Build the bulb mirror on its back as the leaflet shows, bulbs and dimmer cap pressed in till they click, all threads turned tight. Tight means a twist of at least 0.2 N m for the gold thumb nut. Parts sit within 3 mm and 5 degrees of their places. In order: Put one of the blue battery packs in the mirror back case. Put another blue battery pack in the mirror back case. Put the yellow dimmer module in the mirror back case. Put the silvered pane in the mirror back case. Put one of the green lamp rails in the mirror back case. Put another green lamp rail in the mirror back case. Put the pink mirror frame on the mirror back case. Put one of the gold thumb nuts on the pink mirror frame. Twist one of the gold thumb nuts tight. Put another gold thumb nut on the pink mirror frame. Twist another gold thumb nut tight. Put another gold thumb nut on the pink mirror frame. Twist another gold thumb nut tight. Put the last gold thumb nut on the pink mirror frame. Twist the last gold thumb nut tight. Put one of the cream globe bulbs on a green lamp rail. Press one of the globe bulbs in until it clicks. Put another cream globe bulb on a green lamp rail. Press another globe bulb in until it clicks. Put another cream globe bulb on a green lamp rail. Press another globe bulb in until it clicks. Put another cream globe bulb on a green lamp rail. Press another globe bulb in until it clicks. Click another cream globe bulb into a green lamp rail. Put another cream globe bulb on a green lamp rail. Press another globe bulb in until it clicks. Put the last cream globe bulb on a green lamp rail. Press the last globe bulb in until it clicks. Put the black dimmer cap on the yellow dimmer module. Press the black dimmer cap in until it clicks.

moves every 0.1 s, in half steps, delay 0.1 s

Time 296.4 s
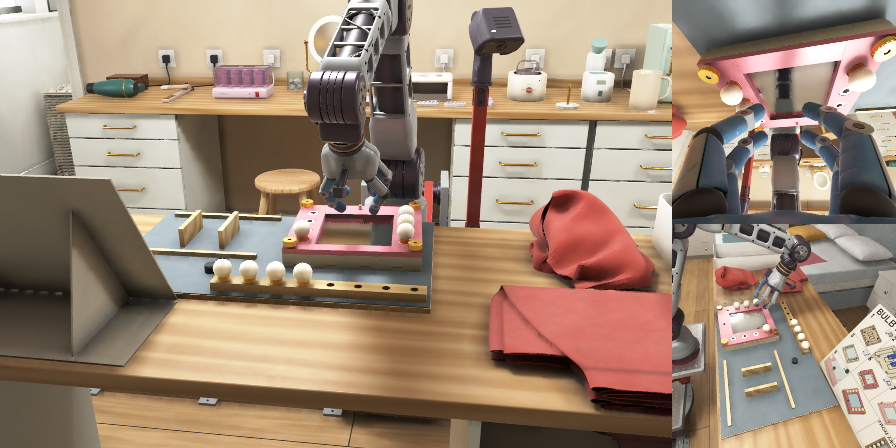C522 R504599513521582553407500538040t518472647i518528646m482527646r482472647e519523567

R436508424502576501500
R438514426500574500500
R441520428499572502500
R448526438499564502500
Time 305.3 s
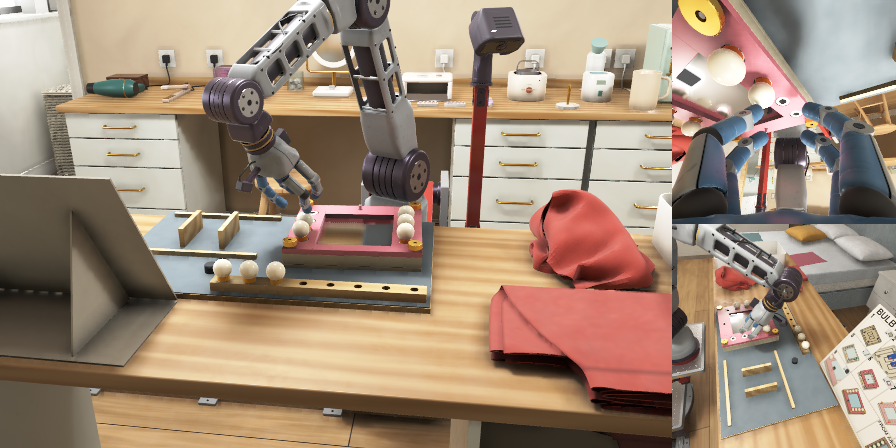C522 R479605540536582543422502562041t519471648i518528646m482528646r482472646e510518583

R493476468505510504500t503508498
R494478434503520502500t500500499
R493484404502530501500t498495500
R490494387500534500500
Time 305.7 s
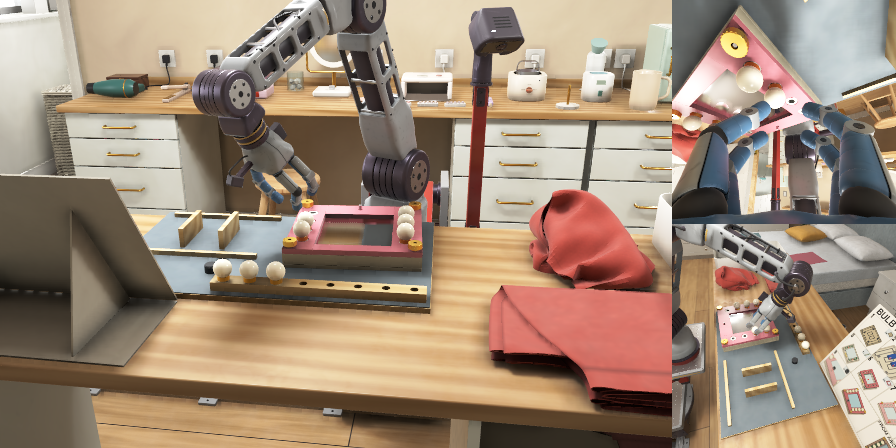C522 R477600527541582540431499572036t520476646i518528646m482528646r482472646e505522576

R491500383500536500500t498496500
R491508380500538500500t499498500
R490514384498538499500
R491524403498532499500
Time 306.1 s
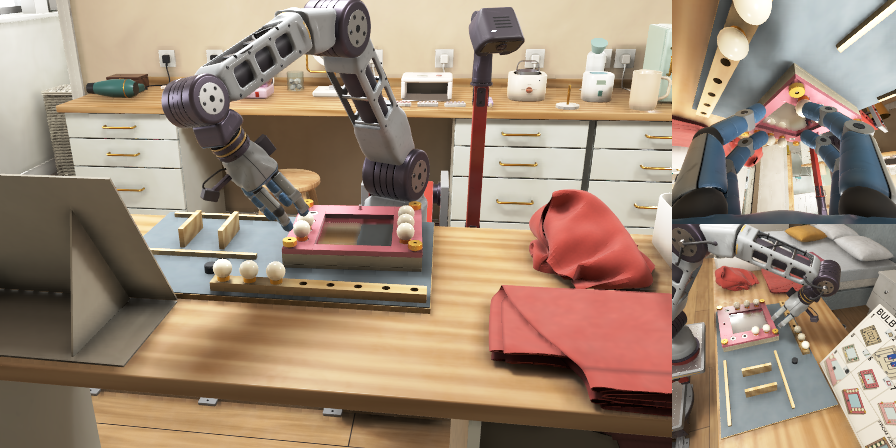C522 R475602501550582528453498588040t518472646i518528646m482528646r482472646e497532561

R495532425498524499500
R499532457500514500500
R500524483500506500500
R500514497
